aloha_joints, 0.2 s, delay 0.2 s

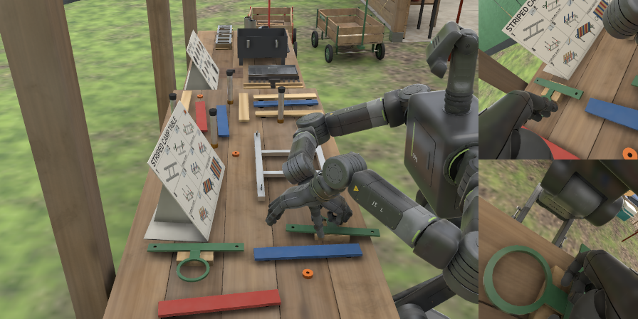R joints 73 17 -79 96 106 -99 -91, 323 -10 826, 0 -1 -100, -99 14 0, 24, tips 16 20 106, 16 74 107, 6 43 75, -10 40 66, -21 39 60. L joints 102 65 -82 118 87 -66 21, 460 209 999, 0 0 -100, -82 58 0, 96, tips 15 12 123, 21 -106 124, 4 -106 125, -13 -107 122, -28 -104 102. Torso joints 236. Base. Camera 625 1115 1717, -3 -86 -51, -100 4 -1
[1.783, 1.130, -1.433, 2.063, 1.512, -1.150, 0.364, 1.00, 0.015, 0.012, 0.123, 0.021, -0.106, 0.124, 0.004, -0.106, 0.125, -0.013, -0.107, 0.122, -0.028, -0.104, 0.102, 1.275, 0.288, -1.371, 1.669, 1.852, -1.730, -1.583, 0.25, 0.016, 0.020, 0.106, 0.016, 0.074, 0.107, 0.006, 0.043, 0.075, -0.010, 0.040, 0.066, -0.021, 0.039, 0.060, 0.236, 0.000, 0.000, 0.000]

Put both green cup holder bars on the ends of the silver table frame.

[1.783, 1.130, -1.433, 2.063, 1.512, -1.150, 0.365, 1.00, 0.015, 0.012, 0.123, 0.021, -0.106, 0.124, 0.004, -0.106, 0.125, -0.013, -0.107, 0.122, -0.028, -0.104, 0.102, 1.265, 0.291, -1.373, 1.670, 1.841, -1.716, -1.590, 0.25, 0.016, 0.019, 0.106, 0.016, 0.074, 0.108, 0.006, 0.043, 0.075, -0.010, 0.040, 0.066, -0.021, 0.039, 0.060, 0.236, 0.000, 0.000, 0.000]
